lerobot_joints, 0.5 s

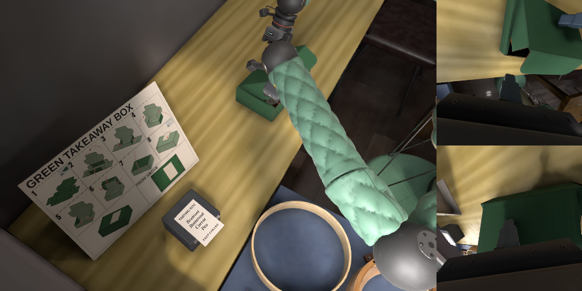R joints 93 24 -85 101 -88 70 -87, 765 129 131, 12 41 -91, -26 -87 -42, 0. L joints 116 63 -107 114 120 -80 31, 666 291 177, -9 -33 -94, -27 -90 34, 0. Torso joints 468. Camera 575 997 976, 21 -49 -84, -92 -39 0
{"right_j1.pos": 92.9, "right_j2.pos": 24.5, "right_j3.pos": -85.1, "right_j4.pos": 100.6, "right_j5.pos": -88.0, "right_j6.pos": 70.2, "right_j7.pos": -87.1, "right_grip.pos": 0, "left_j1.pos": 116.3, "left_j2.pos": 63.3, "left_j3.pos": -107.1, "left_j4.pos": 114.0, "left_j5.pos": 119.5, "left_j6.pos": -80.4, "left_j7.pos": 31.4, "left_grip.pos": 0, "t1.pos": 468.4}

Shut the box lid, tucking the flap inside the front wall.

{"right_j1.pos": 92.8, "right_j2.pos": 24.5, "right_j3.pos": -85.2, "right_j4.pos": 100.6, "right_j5.pos": -88.1, "right_j6.pos": 70.1, "right_j7.pos": -87.1, "right_grip.pos": 0, "left_j1.pos": 116.7, "left_j2.pos": 57.0, "left_j3.pos": -106.8, "left_j4.pos": 119.0, "left_j5.pos": 119.5, "left_j6.pos": -74.3, "left_j7.pos": 41.8, "left_grip.pos": 0, "t1.pos": 469.8}
